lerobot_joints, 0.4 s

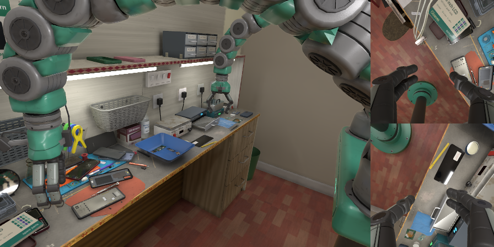R joints -3 15 4 20 -7 18 -25, 663 -230 152, 0 0 -100, 90 44 0, 61, tips 0 -43 146, 12 35 147, -12 35 147. L joints 36 19 -4 13 5 24 110, 651 571 167, -1 0 -100, 77 -64 0, 62, tips 0 43 146, 12 -36 147, -12 -36 147. Camera 217 755 485, 51 -78 -36, -83 -56 5
{"right_j1.pos": -2.8, "right_j2.pos": 14.7, "right_j3.pos": 4.1, "right_j4.pos": 20.4, "right_j5.pos": -7.5, "right_j6.pos": 18.1, "right_j7.pos": -25.0, "right_grip.pos": 48, "right_thumb_x.pos": 0.0, "right_thumb_y.pos": -42.8, "right_thumb_z.pos": 145.8, "right_index_x.pos": 11.5, "right_index_y.pos": 35.2, "right_index_z.pos": 146.9, "right_middle_x.pos": -11.5, "right_middle_y.pos": 35.2, "right_middle_z.pos": 146.9, "left_j1.pos": 36.1, "left_j2.pos": 18.8, "left_j3.pos": -4.2, "left_j4.pos": 13.1, "left_j5.pos": 4.8, "left_j6.pos": 23.8, "left_j7.pos": 109.5, "left_grip.pos": 49, "left_thumb_x.pos": 0.0, "left_thumb_y.pos": 42.7, "left_thumb_z.pos": 146.0, "left_index_x.pos": 11.5, "left_index_y.pos": -35.9, "left_index_z.pos": 146.9, "left_middle_x.pos": -11.5, "left_middle_y.pos": -35.9, "left_middle_z.pos": 146.9}

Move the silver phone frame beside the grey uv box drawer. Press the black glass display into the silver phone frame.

{"right_j1.pos": -4.2, "right_j2.pos": 16.5, "right_j3.pos": 0.7, "right_j4.pos": 19.6, "right_j5.pos": -1.5, "right_j6.pos": 17.3, "right_j7.pos": -5.1, "right_grip.pos": 38, "right_thumb_x.pos": 0.0, "right_thumb_y.pos": -35.8, "right_thumb_z.pos": 145.9, "right_index_x.pos": 11.5, "right_index_y.pos": 32.5, "right_index_z.pos": 146.9, "right_middle_x.pos": -11.5, "right_middle_y.pos": 32.5, "right_middle_z.pos": 146.9, "left_j1.pos": 33.2, "left_j2.pos": 20.0, "left_j3.pos": -5.4, "left_j4.pos": 13.2, "left_j5.pos": 5.9, "left_j6.pos": 22.3, "left_j7.pos": 130.9, "left_grip.pos": 37, "left_thumb_x.pos": 0.0, "left_thumb_y.pos": 37.5, "left_thumb_z.pos": 145.9, "left_index_x.pos": 11.5, "left_index_y.pos": -33.3, "left_index_z.pos": 146.7, "left_middle_x.pos": -11.5, "left_middle_y.pos": -33.3, "left_middle_z.pos": 146.7}
